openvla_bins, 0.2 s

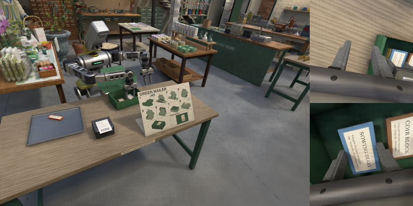R -214 -59 1417, -2 86 50, -81 28 -51, 57. L -58 -177 1396, 12 93 34, -80 29 -52, 40. Base. Camera 806, 7 -82 -56

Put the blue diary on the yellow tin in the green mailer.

128 128 128 128 128 128 166 128 128 128 128 128 128 92 128 128 128
